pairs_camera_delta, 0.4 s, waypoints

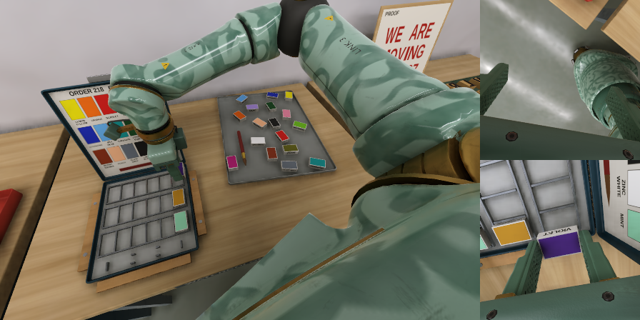R -160 20 460, 2 61 80, -29 -76 58, 43. L -451 273 97, 0 61 80, 78 -50 38, 110. Base. Head -39 53. Camera 435, 0 -61 -80

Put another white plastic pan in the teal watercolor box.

R: position x=-13 y=+10 z=+11 rotation rx=+0.0 ry=-0.2 rz=+0.3 grip=-13 | L: position x=+1 y=+0 z=+0 rotation rx=+0.0 ry=+0.3 rz=-0.2 | base forward=+0 left=+0 turn_left=+0.0 | head pan=+0.2 tilt=+0.0
